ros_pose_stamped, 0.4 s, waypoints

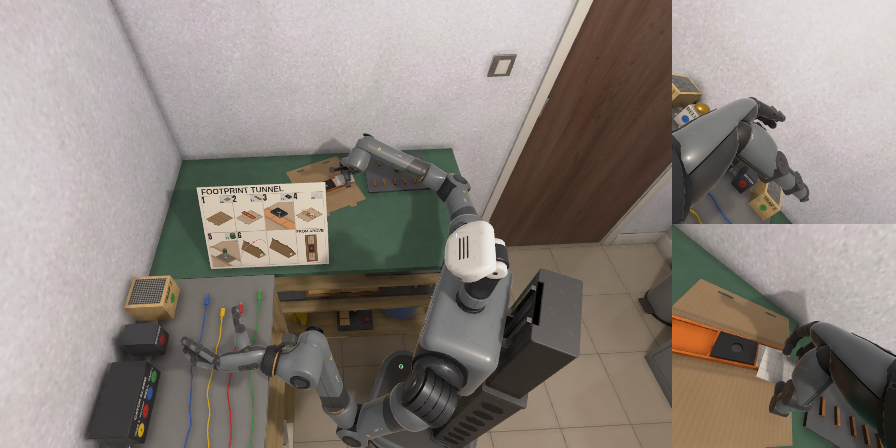R 583 -516 907, 6 3 -100, 49 -87 1, 26, tips 17 18 108, 27 76 109, 6 44 68, -13 41 60. L 559 304 1225, 90 -44 5, -43 -90 -5, 96, tips 17 13 122, 29 -106 123, 6 -107 125, -18 -107 121. Base. Camera 161 502 2026, 26 -56 -79, -92 -40 -2
right_pose: {position: {x: 0.5832, y: -0.5157, z: 0.9071}, orientation: {x: -0.967, y: -0.252, z: -0.033, w: 0.005}}
right_gripper: {position: 0.0256}
right_thumb: {thumb_x: 0.0168, thumb_y: 0.0177, thumb_z: 0.1079}
right_index: {index_x: 0.0266, index_y: 0.0755, index_z: 0.1087}
right_middle: {middle_x: 0.0056, middle_y: 0.0441, middle_z: 0.0679}
right_ring: {ring_x: -0.0133, ring_y: 0.0412, ring_z: 0.0604}
left_pose: {position: {x: 0.5592, y: 0.3042, z: 1.2247}, orientation: {x: 0.666, y: -0.172, z: 0.711, w: 0.143}}
left_gripper: {position: 0.0960}
left_thumb: {thumb_x: 0.0169, thumb_y: 0.0126, thumb_z: 0.1220}
left_index: {index_x: 0.0291, index_y: -0.1060, index_z: 0.1235}
left_middle: {middle_x: 0.0056, middle_y: -0.1069, middle_z: 0.1246}
left_ring: {ring_x: -0.0180, ring_y: -0.1070, ring_z: 0.1210}
base: {forward: 0.0000, left: 0.0000, turn_left: 0.000}

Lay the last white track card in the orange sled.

right_pose: {position: {x: 0.6743, y: -0.4601, z: 0.8930}, orientation: {x: -0.949, y: -0.314, z: -0.036, w: 0.007}}
right_gripper: {position: 0.0109}
right_thumb: {thumb_x: 0.0173, thumb_y: 0.0208, thumb_z: 0.1071}
right_index: {index_x: 0.0266, index_y: 0.0719, index_z: 0.1078}
right_middle: {middle_x: 0.0056, middle_y: 0.0441, middle_z: 0.0678}
right_ring: {ring_x: -0.0132, ring_y: 0.0408, ring_z: 0.0607}
left_pose: {position: {x: 0.5594, y: 0.3045, z: 1.2244}, orientation: {x: 0.666, y: -0.172, z: 0.711, w: 0.144}}
